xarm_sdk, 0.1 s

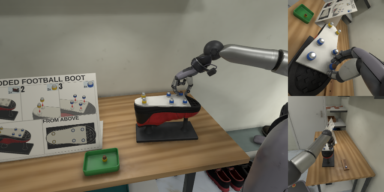R 460 -261 182, -1 0 -100, 86 51 -1, 20, tips 12 24 104, 20 55 105, 6 56 105, -8 34 52. Base. Camera 101 304 510, 64 -61 -47, -70 -72 0
arm.set_servo_cartesian([460.3, -260.6, 182.3, -179.4, -0.1, 120.4])
arm.set_gripper_position(207)
arm.move_thumb(11.9, 23.5, 103.8)
arm.move_index(20.1, 55.3, 104.7)
arm.move_middle(5.7, 56.2, 105.2)
arm.move_ring(-8.4, 34.5, 51.9)
base.move(0.0, 0.0, 0.0)

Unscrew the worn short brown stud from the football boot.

arm.set_servo_cartesian([462.5, -259.7, 183.7, -179.8, 0.0, 89.2])
arm.set_gripper_position(220)
arm.move_thumb(12.0, 22.6, 104.7)
arm.move_index(20.1, 55.8, 105.2)
arm.move_middle(5.7, 55.8, 105.1)
arm.move_ring(-8.4, 33.7, 53.7)
